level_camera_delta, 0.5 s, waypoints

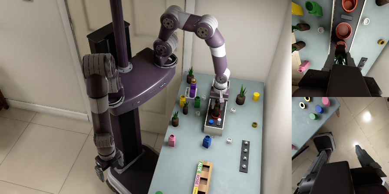R -202 1156 719, 0 100 0, -71 0 -70, 94. L 328 1263 1167, 0 100 -1, 96 0 -27, 34. Base. Camera 2210, -3 71 71, 100 5 0

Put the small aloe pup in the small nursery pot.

R500500500 L499509501500500499498 B500500500
